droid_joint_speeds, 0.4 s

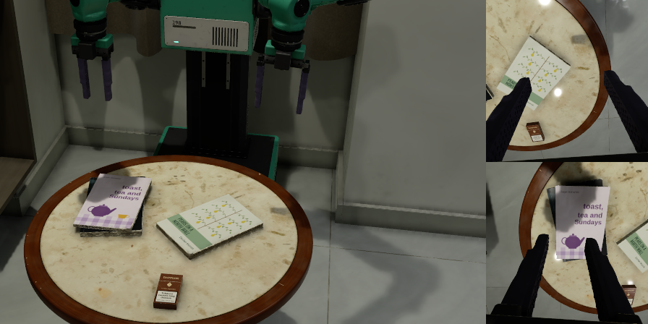R joints 121 42 -104 93 112 -94 53, 505 -182 732, 3 2 -100, 7 100 2, 39. L joints 127 48 -111 94 114 -92 40, 501 224 742, 5 -4 -100, 6 100 -4, 80. Torso joints 403. Camera 1862 290 1465, -84 -9 -54, -12 99 3

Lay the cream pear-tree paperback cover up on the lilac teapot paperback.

[-0.15, -0.14, -0.14, 0.27, -0.25, 0.60, 0.87, 0.51, -0.37, 0.16, 0.04, 0.13, -0.25, 0.72, -0.44, 0.00, -0.002]
